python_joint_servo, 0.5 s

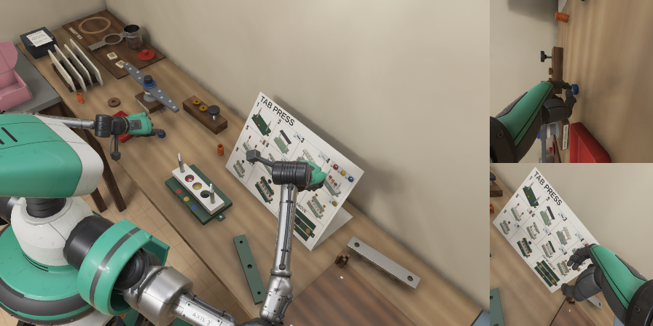R joints 116 94 -81 115 86 -81 22, 439 -410 258, 0 0 -100, 100 -1 0, 38, tips 15 20 124, 23 73 125, 6 73 125, -10 40 66, -21 39 59. L joints 89 69 -101 118 25 -45 20, 550 253 28, 48 43 -76, -68 73 -2, 0, tips 33 -78 95, 28 -111 121, 5 -40 64, -10 -37 59, -22 -38 55. Torso joints 244. Base. Camera -132 -597 1064, 55 33 -77, 52 -85 0
right.servo_j([2.018, 1.644, -1.419, 2.015, 1.507, -1.407, 0.385])
right.gripper.move(0.038)
right.move_thumb(0.015, 0.020, 0.124)
right.move_index(0.023, 0.073, 0.125)
right.move_middle(0.006, 0.073, 0.125)
right.move_ring(-0.010, 0.040, 0.066)
right.move_little(-0.021, 0.039, 0.059)
left.servo_j([1.546, 1.201, -1.767, 2.068, 0.439, -0.786, 0.347])
left.gripper.move(0.000)
left.move_thumb(0.033, -0.078, 0.095)
left.move_index(0.028, -0.111, 0.121)
left.move_middle(0.005, -0.040, 0.064)
left.move_ring(-0.010, -0.037, 0.059)
left.move_little(-0.022, -0.038, 0.055)
torso.move(0.244)
base.move(0.000, 0.000, 0.000)

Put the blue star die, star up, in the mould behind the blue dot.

right.servo_j([2.017, 1.645, -1.420, 2.016, 1.506, -1.406, 0.385])
right.gripper.move(0.037)
right.move_thumb(0.015, 0.021, 0.124)
right.move_index(0.023, 0.074, 0.125)
right.move_ring(-0.010, 0.040, 0.065)
left.servo_j([1.613, 1.245, -1.779, 2.192, 0.490, -0.876, 0.336])
left.move_thumb(0.033, -0.078, 0.094)
left.move_index(0.030, -0.108, 0.122)
left.move_middle(0.005, -0.039, 0.065)
